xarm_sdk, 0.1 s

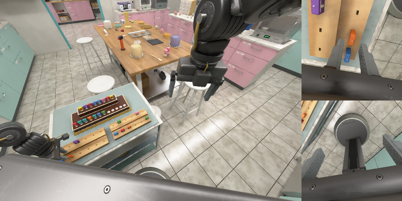R 378 -86 498, 0 0 -100, 0 -100 0, 110. L 190 520 105, 0 0 -100, -79 -62 0, 29. Camera 127 11 750, 64 9 -77, 13 -99 0
right.set_servo_cartesian([377.6, -86.0, 498.4, 180.0, 0.1, 0.0])
right.set_gripper_position(850)
left.set_servo_cartesian([190.5, 520.0, 105.4, 179.9, 0.1, -51.9])
left.set_gripper_position(223)

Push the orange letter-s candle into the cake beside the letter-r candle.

right.set_servo_cartesian([377.2, -86.0, 498.6, 180.0, 0.0, -0.1])
left.set_servo_cartesian([189.6, 519.1, 92.2, 179.8, 0.1, -51.9])
